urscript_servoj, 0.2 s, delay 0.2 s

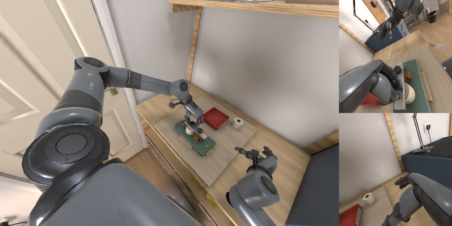R joints 3 44 -50 131 -32 -80 145, 494 -141 166, 71 39 -59, 48 -88 1, 96, tips 17 -13 122, 29 106 123, 6 107 125, -13 40 67. L joints 72 72 -94 93 -46 44 106, 515 151 130, -2 1 -100, -12 99 1, 19, tips 16 -28 124, 25 -63 124, 6 -64 124, -14 -43 56. Torso joints 675. Base. Camera 115 45 640, 57 37 -73, 55 -84 0
servoj([0.0450, 0.7695, -0.8764, 2.2929, -0.5579, -1.4037, 2.5312]) # right
rq_move(0) # right
set_thumb([0.017, -0.013, 0.122]) # right
set_index([0.029, 0.106, 0.123]) # right
set_middle([0.006, 0.107, 0.125]) # right
set_ring([-0.013, 0.040, 0.067]) # right
servoj([1.2609, 1.2649, -1.6412, 1.6275, -0.8091, 0.7738, 1.8562]) # left
rq_move(204) # left
set_thumb([0.016, -0.028, 0.124]) # left
set_index([0.025, -0.063, 0.124]) # left
set_middle([0.006, -0.064, 0.124]) # left
set_ring([-0.014, -0.043, 0.056]) # left
set_torso([0.675])
set_base([0.000, 0.000, 0.0000])

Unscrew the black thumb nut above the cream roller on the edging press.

servoj([0.0493, 0.7658, -0.8757, 2.2921, -0.5550, -1.4075, 2.5278]) # right
set_index([0.029, 0.106, 0.124]) # right
servoj([1.3049, 1.3342, -1.7116, 1.7364, -0.8814, 0.5710, 2.1273]) # left
rq_move(243) # left
set_thumb([0.019, -0.058, 0.113]) # left
set_index([0.024, -0.049, 0.120]) # left
set_middle([0.006, -0.050, 0.119]) # left
set_ring([-0.013, -0.043, 0.056]) # left
set_base([0.000, 0.000, -0.0005])
